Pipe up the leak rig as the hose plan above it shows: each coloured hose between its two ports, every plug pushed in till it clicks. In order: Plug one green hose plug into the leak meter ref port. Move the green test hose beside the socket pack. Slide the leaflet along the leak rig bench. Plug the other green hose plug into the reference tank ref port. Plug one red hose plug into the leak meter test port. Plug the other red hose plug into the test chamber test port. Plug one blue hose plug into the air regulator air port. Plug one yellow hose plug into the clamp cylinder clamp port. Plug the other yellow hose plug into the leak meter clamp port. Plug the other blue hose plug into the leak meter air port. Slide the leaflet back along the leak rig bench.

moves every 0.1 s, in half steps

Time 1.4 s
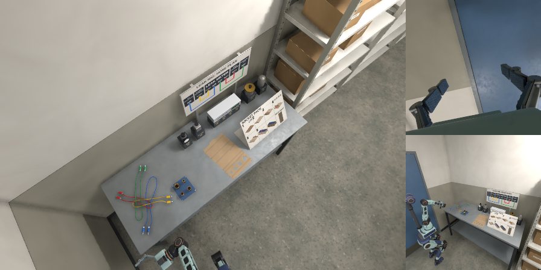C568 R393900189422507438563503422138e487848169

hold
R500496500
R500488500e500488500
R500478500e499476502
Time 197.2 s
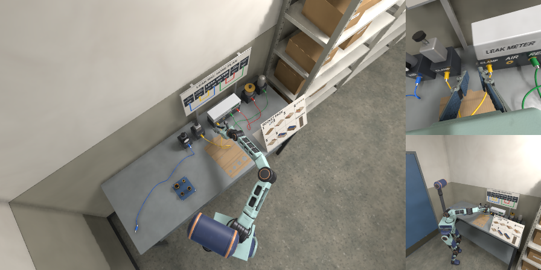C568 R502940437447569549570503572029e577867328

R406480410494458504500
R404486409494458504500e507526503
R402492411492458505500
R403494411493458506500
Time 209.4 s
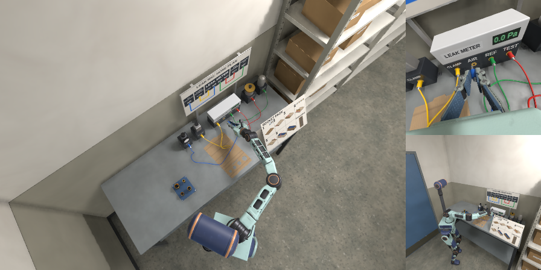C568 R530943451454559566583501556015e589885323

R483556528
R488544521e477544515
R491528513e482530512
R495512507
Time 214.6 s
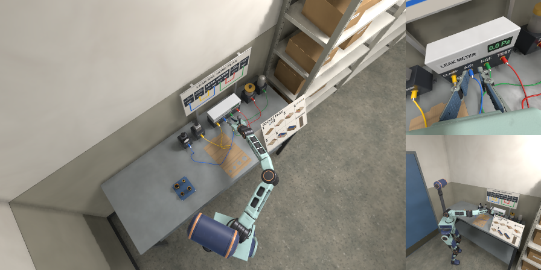C568 R532935455467565569589497546028e583874326

R530438490481536478500e434368500
R530440488482540474500e416382502
R529442486487544473500e410402500
R528444483489544474500
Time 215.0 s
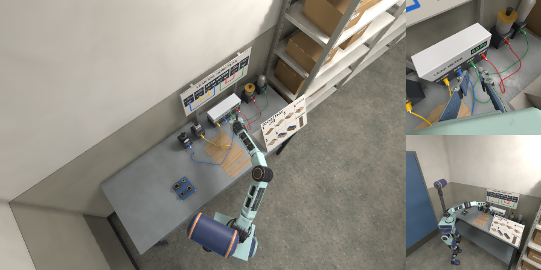C568 R539922452501575566597484518028e567848326

R526446476490544475500
R527446470492546476500
R525448463496546477500
R523452457498548478500
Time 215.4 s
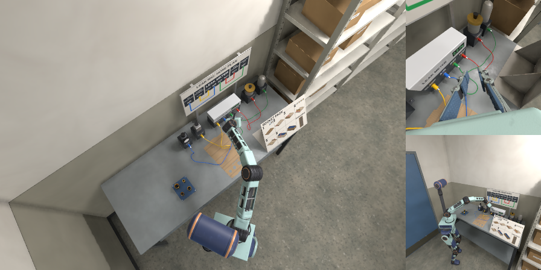C568 R545911445534575557594468486028e551837325

R523454451498548478500
R520454448498548478500
R520456443498550482500
R519458439498550484500e454512512
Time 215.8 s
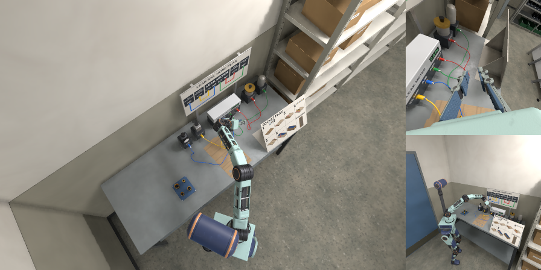C568 R549902435559569542580457458028e538835325

R518460436497548486500e463516512
R514460435497548490500e466516510
R510466440498542493500e473514509
R506472446497534497500
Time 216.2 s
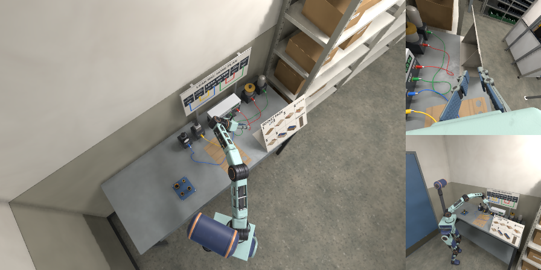C568 R553892420575564517557452433028e532836326

R504480461496524499500
R502486473496516499500
R499496485498508499500
hold
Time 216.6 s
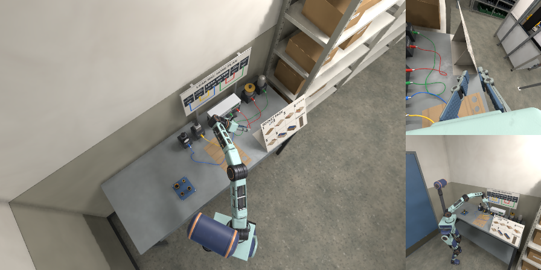C568 R554890415576564509550451428028e531837327

hold
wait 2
R500500500
B503498500
B511492500
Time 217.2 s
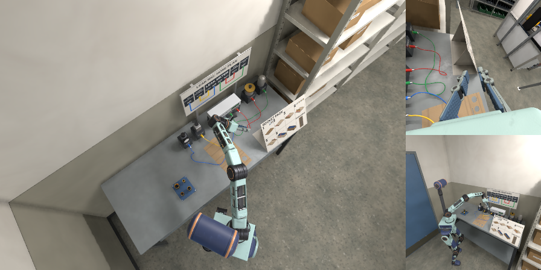C568 R554889415576564508550451429028e531837327

B520485501
B527479501
B534474501
B539471501
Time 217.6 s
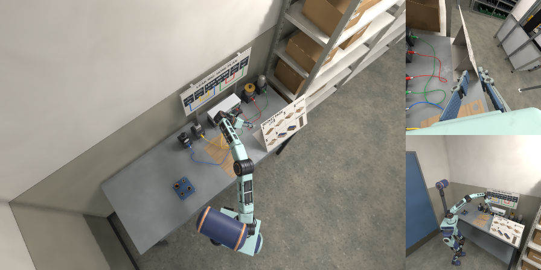C568 R565889423576564509550451429028e542837335

B543468501
B545467501
B546466501
B544467501
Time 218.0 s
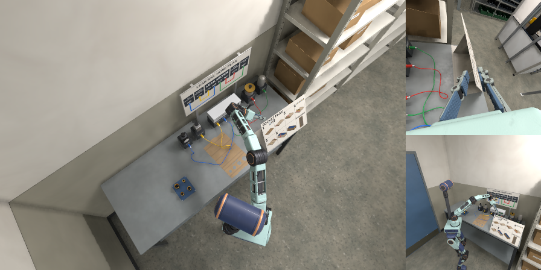C568 R582890435576564509550451429028e562837349

B540469501
B535473501
B529478501
B522484501
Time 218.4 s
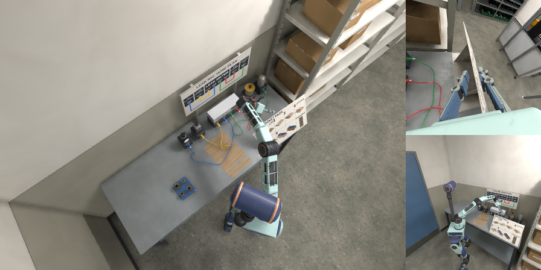C568 R599890448576564509550451429028e578837361

B514490500
B506496500
hold
hold
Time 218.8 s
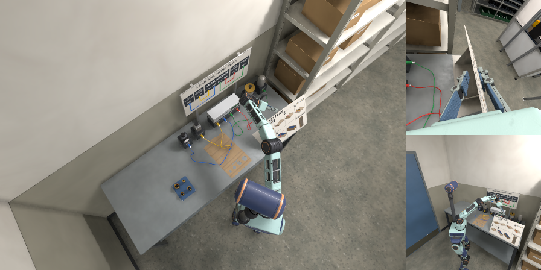C568 R604890452576564509550451429028e581837363

R520518503500500500512 B500500500
R544536508500502500500
R557546509
R557548507
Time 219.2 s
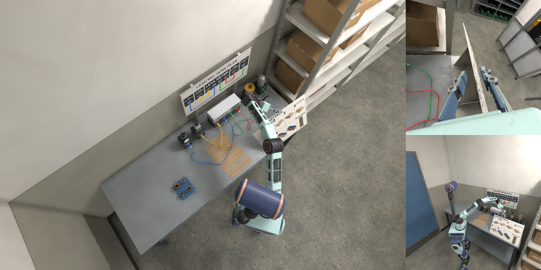C568 R610895453576564508550451429040e585838364

R554544506
R547540505
R535530505
R525520503
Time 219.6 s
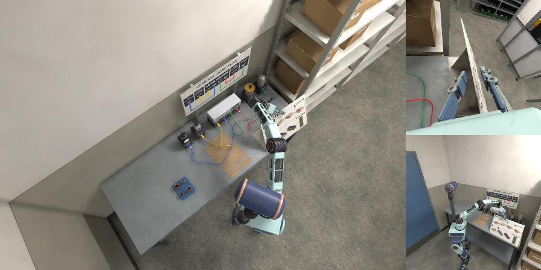C568 R621905454576564508549450429040e590840365

R513510501
hold
hold
R499500502500500500460
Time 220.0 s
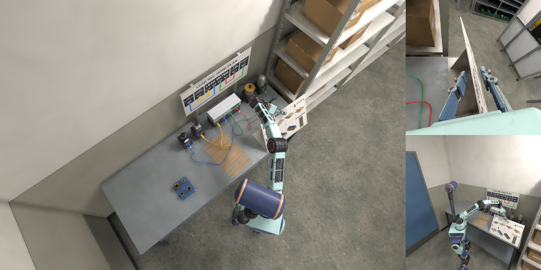C568 R623906454576564508550450429040e591840366

hold
R500500500
hold
hold
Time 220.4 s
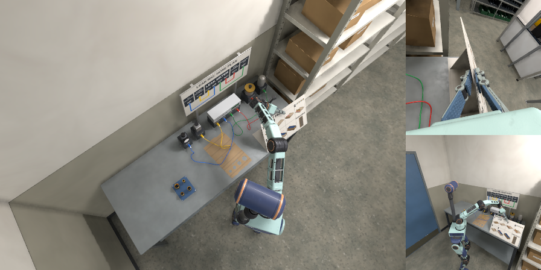C568 R623906454576564508550450429012e591841366

hold
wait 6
R502502501
hold
hold
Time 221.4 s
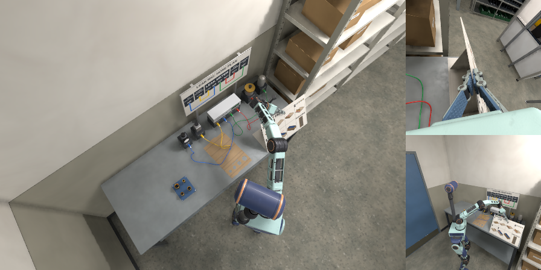C568 R623906454576564508550450429002e591841366

R495502496
R486502492
R468502488
R454502491
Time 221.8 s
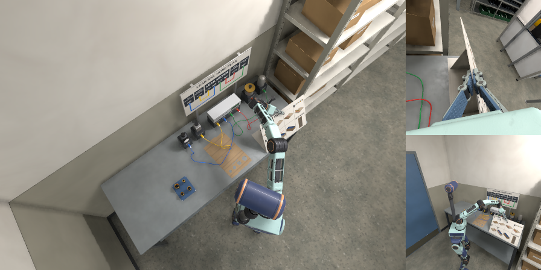C568 R620906453576564508550450429002e589839365

R441502497502498501500e480502503
R435502503502496501500e476506506
R434502509e470514510
R437502512500498500500
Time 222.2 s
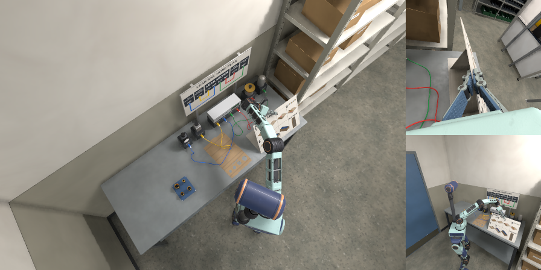C568 R607906453576564510551450430002e584841366

R445502515500496500500
R451502515502494501500
R459502516
R462502515502496501500
